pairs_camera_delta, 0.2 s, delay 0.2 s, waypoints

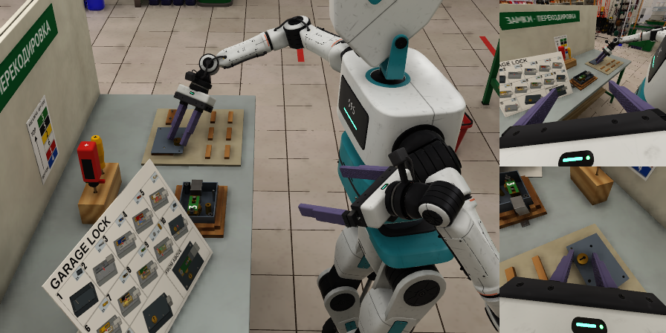R -231 -88 1828, -40 92 2, -79 -36 49, 44. L 156 48 1156, -64 -6 77, 67 -54 52, 128. Base. Camera 1043, 0 -81 -59

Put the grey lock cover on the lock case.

R: position x=+0 y=-4 z=-3 rotation rx=+0.4 ry=+0.1 rz=+0.3 grip=-44 | L: position x=+0 y=+0 z=+0 | base forward=+0 left=+0 turn_left=+0.0
